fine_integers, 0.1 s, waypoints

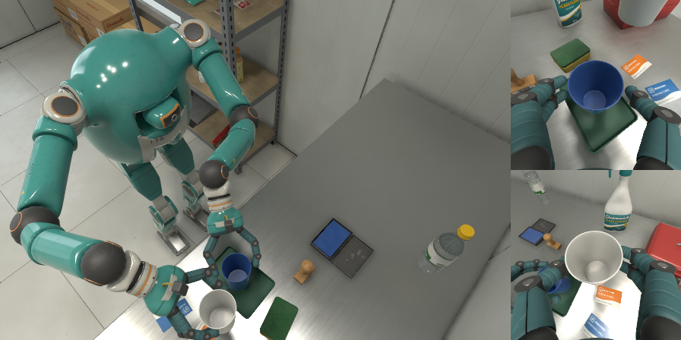R 724 -290 212, 69 39 -61, 49 -87 -1, 64, tips 0 -44 145, 12 38 147, -12 37 146. L 653 -172 92, 68 -39 -62, -50 -87 -1, 85, tips 0 53 146, 12 -49 147, -12 -49 147. Camera 889 -351 930, -39 41 -82, 72 69 0
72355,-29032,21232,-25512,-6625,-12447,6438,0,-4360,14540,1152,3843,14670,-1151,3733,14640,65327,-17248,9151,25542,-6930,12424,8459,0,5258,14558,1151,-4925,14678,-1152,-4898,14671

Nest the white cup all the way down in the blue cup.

69587,-25015,20993,-25434,-6705,-12346,4965,0,-3485,14473,1151,3072,14583,-1151,2965,14556,62864,-15816,13446,25533,-6922,12435,9456,0,5650,14559,1152,-5496,14672,-1151,-5520,14665
